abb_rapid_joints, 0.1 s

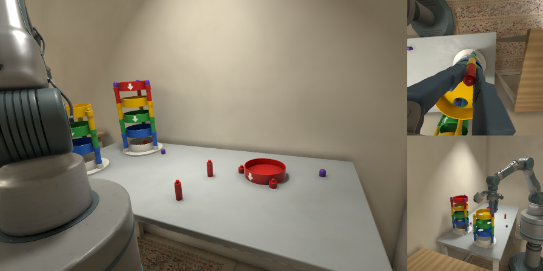R joints -58 30 82 -1 67 79, 349 496 302, 1 1 -100, 36 93 1, 20. Torso joints 94. Base. Camera -181 -462 397, 86 43 -28, 43 -90 -6
MoveAbsJ [-58.2,30.3,82.5,-0.8,67.1,79.4], vmax, fine, tool0;
g_MoveTo 20.1;
Set_torso [94.4];
Set_base [0.0,0.0,0.0];

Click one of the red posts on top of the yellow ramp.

MoveAbsJ [-58.2,30.7,83.2,-1.0,66.0,79.4], vmax, fine, tool0;
g_MoveTo 0.1;
Set_base [-0.1,-0.1,0.0];
